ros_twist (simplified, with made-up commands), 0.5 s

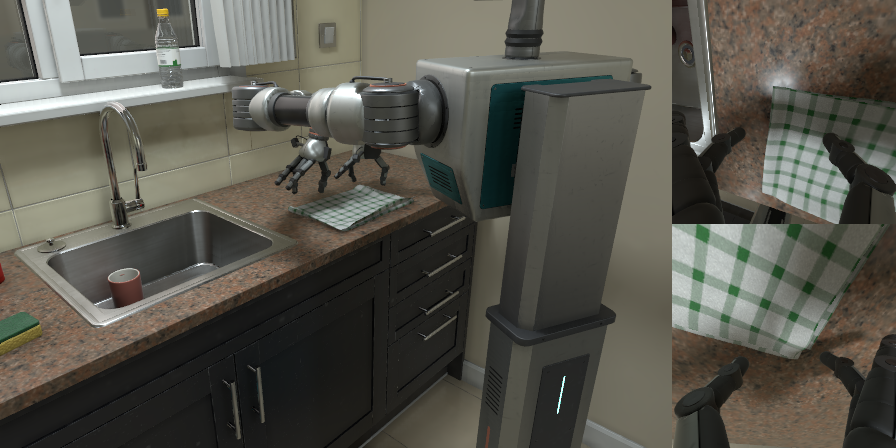R 729 6 208, 15 -12 -98, 67 74 1, 82, tips 0 -50 145, 23 102 130, 0 49 147, -23 103 129. L 612 249 247, -4 25 -97, 43 -87 -24, 90, tips 0 55 145, 23 -103 129, 0 -52 147, -23 -102 129. Base. Camera -782 679 750, 86 -32 -39, -35 -94 -2

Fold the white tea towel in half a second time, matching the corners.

right_twist: {linear: {x: 0.002, y: 0.003, z: 0.013}, angular: {x: -0.07, y: 0.01, z: 0.61}}
right_gripper: {position: 0.084}
right_thumb: {thumb_x: 0.000, thumb_y: 0.000, thumb_z: 0.000}
right_index: {index_x: 0.000, index_y: 0.000, index_z: 0.000}
right_middle: {middle_x: 0.000, middle_y: 0.000, middle_z: 0.000}
right_ring: {ring_x: 0.000, ring_y: 0.000, ring_z: 0.000}
left_twist: {linear: {x: 0.007, y: -0.003, z: -0.042}, angular: {x: -0.01, y: 0.01, z: 0.00}}
left_gripper: {position: 0.090}
left_thumb: {thumb_x: 0.000, thumb_y: 0.000, thumb_z: 0.000}
left_index: {index_x: 0.000, index_y: 0.000, index_z: 0.000}
left_middle: {middle_x: 0.000, middle_y: 0.000, middle_z: 0.000}
left_ring: {ring_x: 0.000, ring_y: 0.000, ring_z: 0.000}
cmd_vel: {linear: {x: 0.000, y: 0.000}, angular: {z: 0.000}}
